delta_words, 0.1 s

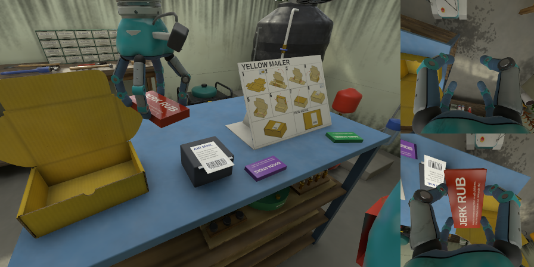R -84 121 306, 0 100 1, -100 0 5, 84, tips 0 -51 123, 45 0 124, 0 47 123, -48 0 123. L -384 84 13, 0 100 -1, -4 -1 -100, 64, tips 0 39 123, 39 0 123, 0 -39 123, -38 0 123. Base. Head -42 32. Camera 382, 0 53 85, 100 0 0

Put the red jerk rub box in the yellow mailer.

R right 0 tipaway 0 close 15t499506500i490501500m495486499r515501499 L right 0 open 1t500500500i500500500m500500500r500500500 B527504446 E501500
